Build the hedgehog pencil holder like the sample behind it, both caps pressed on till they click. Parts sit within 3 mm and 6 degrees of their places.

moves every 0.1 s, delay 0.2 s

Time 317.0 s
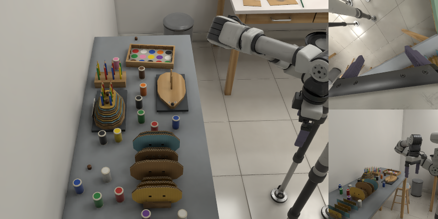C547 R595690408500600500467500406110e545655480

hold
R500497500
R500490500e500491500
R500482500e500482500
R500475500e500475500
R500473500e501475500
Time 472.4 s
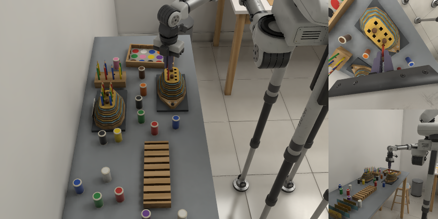C547 R503723517500600500587500451006e576657569

R500514500
hold
hold
hold
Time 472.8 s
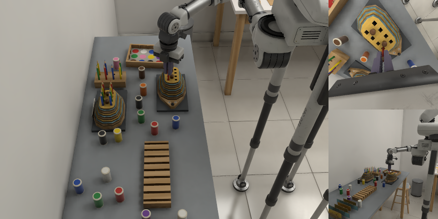C547 R503729517500600500587500451006e576660570

R500500500500500500511
hold
hold
hold
hold
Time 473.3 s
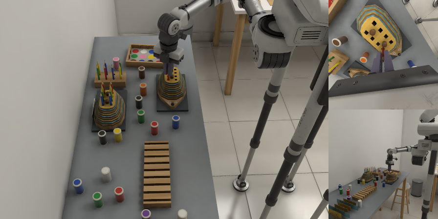C547 R503729517500600500587500451017e576660570

hold
R500494500
R500483500
R499471501
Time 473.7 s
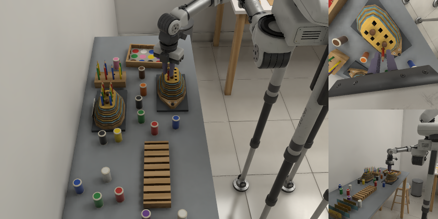C547 R503729517500600500587500451017e576660570

R498461501500501500500e503480496
R488467503500505500500e495481495
R471483507500513500500e481488494
R456500510500519500500e468497493
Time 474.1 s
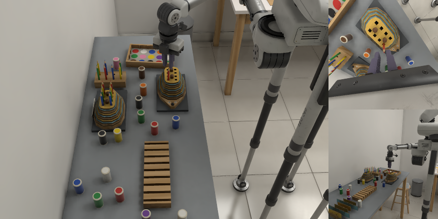C547 R501715518500600500586500449017e576653568

R451507512500521500500e463500491
R451507512500521500500
R452507512500521500500
R451508512501521501500
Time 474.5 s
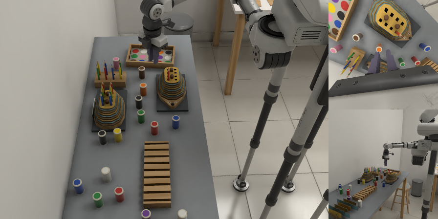C547 R483716522500600500569499427017e563653565

R451508512501521501500e464506486
R451507512501521501500e463504483
R451507512500521501500e463505481
R451508512500521501500e462508479
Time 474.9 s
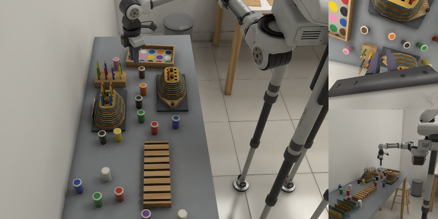C547 R464719527500600500545500411017e548656560

R451508513500521500500e462509476
R454507512501520500500
R459507510501518501500
R468510508501514501500
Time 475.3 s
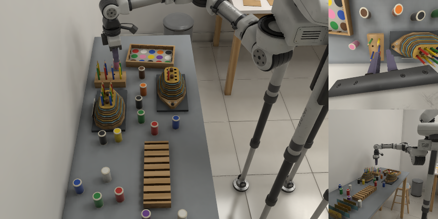C547 R444722532501600499518499402017e532659550

R479515506500509501500
R489515503501505500500
R495509501
hold
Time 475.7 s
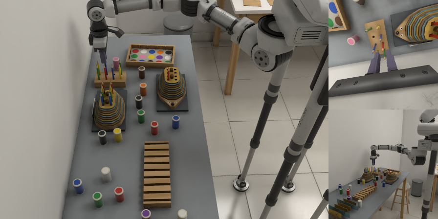C547 R435726534501600500503500400017e524664544

R500500501500500501500
hold
hold
R500508500499500500500
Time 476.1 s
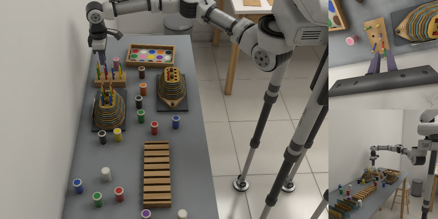C547 R434727534500600500503500400017e524664544

R500516500499500501500
R501523501499500501500e500509503
R500523500
R500520500
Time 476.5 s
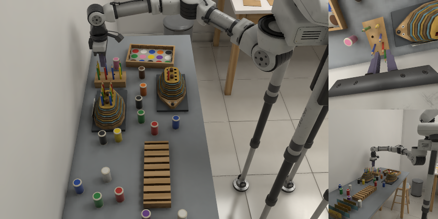C547 R434732534499600499503499400017e525667545

R500517499
R500510500
R500504500
hold
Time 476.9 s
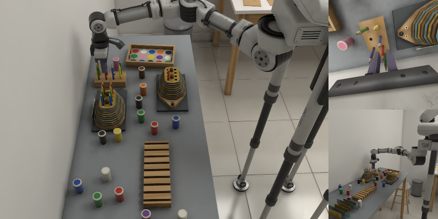C547 R434739534499600499503499400017e524670545

R500500500500500500489
hold
R500501500
hold
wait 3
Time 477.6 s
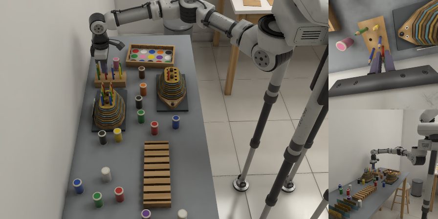C547 R434739534499600499503499400006e524671545

hold
R500489500
R500477500
R500464500e501481499
R501459500e500478498
R500450500e501474496
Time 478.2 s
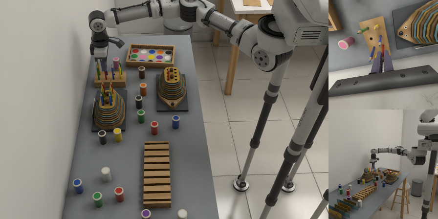C547 R434734534499600499503499400006e525667545

R502445500500499500500e502473496
R511445497500495500500e510472502
R524452495500491500500e520473511
R538467491500486500500e532477521
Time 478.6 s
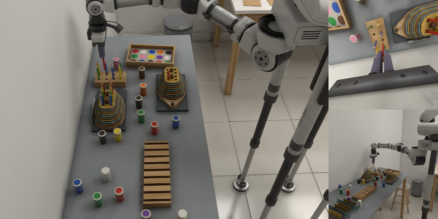C547 R435713534499600499504499400006e527656544

R548481490500481499500e541484527
R554490488500479499500e544489528
R555492488500479499500e544491525
R555492487500479499500e542492521
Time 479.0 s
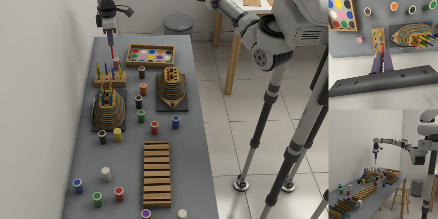C547 R451701531499600500525500403006e542648554

R554492488500479499500e541494518
R554492488500479499500e541496516
R554493488499478499500e540498514
R554492487499478499500e541499513
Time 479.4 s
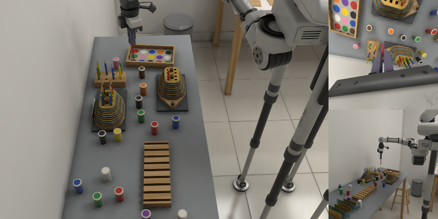C547 R473698526499600500551501414006e559645561

R554492487500479499500e540501511
R555493487500479499500e540503510
R553498488500480499500e538507509
R543515491500483499500e531516510
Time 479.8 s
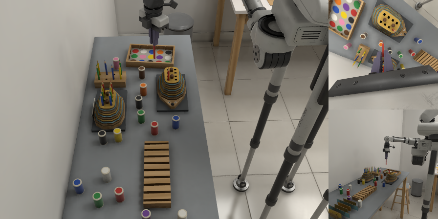C547 R494694521499600500574501433006e575645565

R531535493500487499500e521522509
R517547496499493499500e512524508
R506546498e503522506
R501538499e498518504
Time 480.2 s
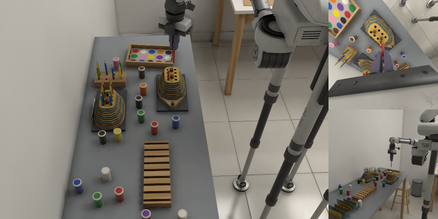C547 R510702517500600501587501451006e585652569

R500528499e498513503
R500515500
hold
hold
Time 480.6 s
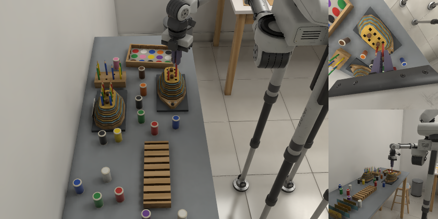C547 R511716517500600500587500451006e584658570

hold
R500504501500500501500
R500509501
R500513501499500501500
R500514500
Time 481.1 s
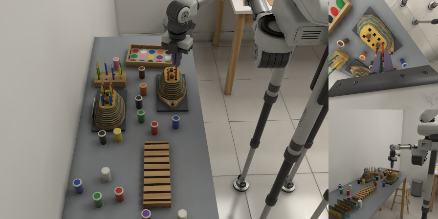C547 R511718517499600500587500451006e585659570

R500516500
R500517500
R500518500
R500516500e498505500
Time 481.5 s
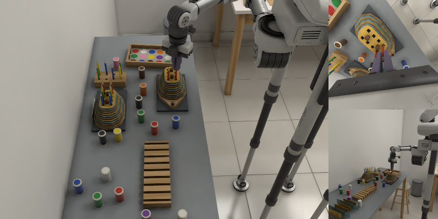C547 R511724517499600499587500451006e585663571

R500510500
hold
hold
hold
